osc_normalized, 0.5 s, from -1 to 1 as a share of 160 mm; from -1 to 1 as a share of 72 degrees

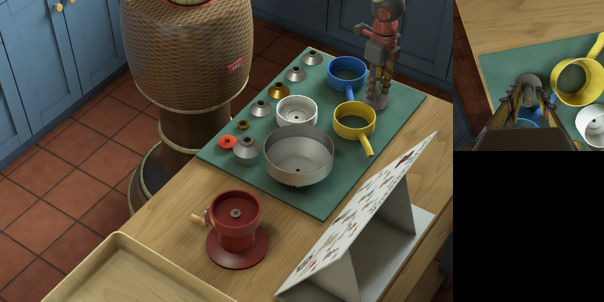R 576 177 61, -1 -1 -100, 0 -100 1, 34. Camera 1427 -1200 1444, -51 48 -71, 71 70 -4

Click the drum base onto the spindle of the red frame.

[0.002, 0.000, -0.002, 0.000, 0.000, 0.000, 0.99]
